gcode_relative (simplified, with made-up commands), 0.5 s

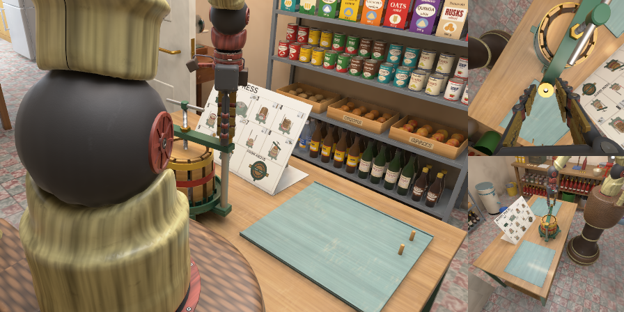R 543 237 271, 0 0 -100, 83 55 0, 42. Base. Camera -144 -268 678, 72 50 -48, 59 -81 4

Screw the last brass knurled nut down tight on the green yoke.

G91 G1 X-0.6 Y-1.9 Z-0.3 A0.0 B0.1 C59.1 S41.6
